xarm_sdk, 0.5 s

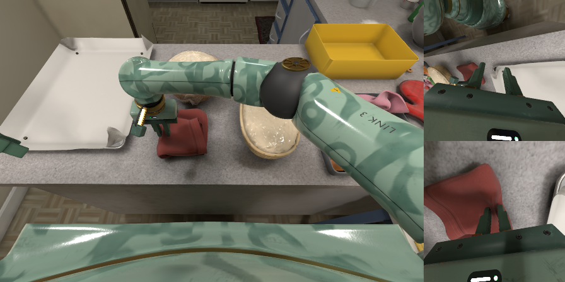R 418 149 33, 0 1 -100, -5 100 1, 15. L 276 372 203, 1 -35 -94, 47 83 -30, 40. Base. Head 0 60. Camera 118 0 499, 50 0 -87, 0 -100 0
right.set_servo_cartesian([418.4, 149.3, 32.7, 179.7, -0.3, -177.3])
right.set_gripper_position(119)
left.set_servo_cartesian([275.9, 372.3, 202.6, -162.2, 10.0, 153.8])
left.set_gripper_position(306)
base.move(0.0, 0.0, 0.0)
head.move(0.1, 60.1)

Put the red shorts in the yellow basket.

right.set_servo_cartesian([418.6, 151.1, 39.9, 179.4, 2.4, -177.3])
right.set_gripper_position(280)
base.move(0.0, 0.1, 0.0)
